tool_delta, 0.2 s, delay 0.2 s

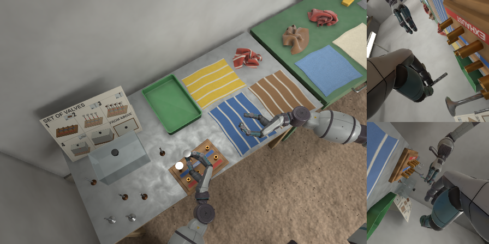R 234 1093 502, -90 1 45, -45 0 -90, 41, tips 21 27 153, 30 88 155, 6 89 154. L -37 1094 322, -65 -4 76, -76 11 -64, 2, tips 22 -46 152, 30 -68 154, 6 -69 154. Base. Camera 1268, -6 91 42, 100 6 0

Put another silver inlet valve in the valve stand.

R500500500500500500501t500500500 L530502501503489513498t502480493i499514494m500507497
